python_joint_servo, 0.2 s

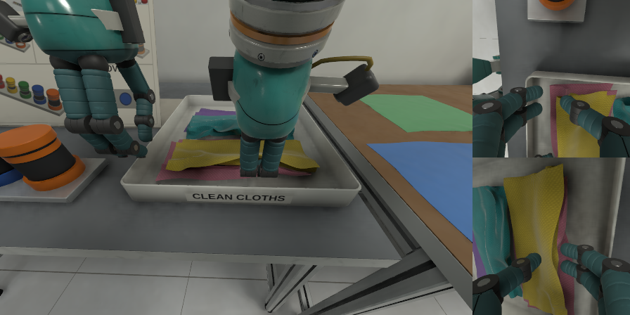R joints 86 36 -77 129 51 -99 -71, 377 -25 53, 39 0 -92, -92 2 -39, 22, tips 0 -21 145, 12 19 146, -12 19 146. L joints 92 60 -75 124 -90 85 82, 365 130 81, -8 1 -100, 100 -3 -8, 20, tips 0 19 145, 12 -18 147, -12 -18 147. Torso joints 447. Base. Head 0 40. Camera 190 0 197, 77 0 -64, 0 -100 0
right.servo_j([1.506, 0.628, -1.337, 2.251, 0.893, -1.729, -1.236])
right.gripper.move(0.022)
right.move_thumb(0.000, -0.021, 0.145)
right.move_index(0.012, 0.019, 0.146)
right.move_middle(-0.012, 0.019, 0.146)
left.servo_j([1.603, 1.042, -1.307, 2.160, -1.567, 1.476, 1.438])
left.gripper.move(0.020)
left.move_thumb(0.000, 0.019, 0.145)
left.move_index(0.012, -0.018, 0.147)
left.move_middle(-0.012, -0.018, 0.147)
torso.move(0.447)
base.move(0.000, 0.000, 0.000)
head.move(0.001, 0.699)

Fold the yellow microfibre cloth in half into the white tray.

right.servo_j([1.505, 0.625, -1.348, 2.244, 0.869, -1.726, -1.236])
right.move_thumb(0.000, -0.020, 0.145)
right.move_index(0.012, 0.020, 0.146)
right.move_middle(-0.012, 0.018, 0.146)
left.move_thumb(0.000, 0.020, 0.146)
